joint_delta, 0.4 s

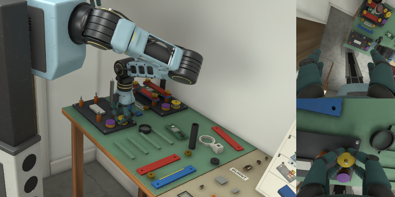R joints 58 49 -98 118 -126 73 0, 331 -153 28, 0 0 -100, -24 -97 0, 4, tips 19 -9 130, 19 11 130, -19 12 129, -19 -11 129. L joints 128 36 -97 104 -57 97 -22, 397 107 439, 0 0 -100, 0 -100 0, 112, tips 19 66 131, 19 -66 131, -19 -66 131, -19 66 131. Torso joints 756. Base. Camera -736 -825 759, 79 42 -45, 50 -86 8

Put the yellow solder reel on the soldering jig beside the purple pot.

R500500500499501499500522t499484500i500515500m500514500r500486500 B500500500
